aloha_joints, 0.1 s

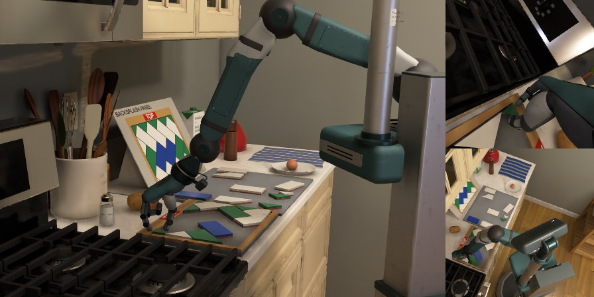R joints -63 60 98 -16 -14, 322 533 36, 14 -4 -99, 27 96 0, 14, tips 15 27 125, 16 68 126, 7 44 66. Torso joints 852. Base. Camera -1107 871 540, 92 -33 -20, -33 -94 3
[-1.102, 1.046, 1.712, -0.275, -0.240, 0.15, 0.015, 0.027, 0.125, 0.016, 0.068, 0.126, 0.007, 0.044, 0.066, 0.852, 0.000, 0.000, 0.000]

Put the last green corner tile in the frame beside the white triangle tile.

[-1.101, 1.024, 1.726, -0.267, -0.234, 0.41, 0.015, 0.010, 0.125, 0.016, 0.091, 0.125, 0.007, 0.044, 0.072, 0.852, 0.000, 0.000, 0.000]
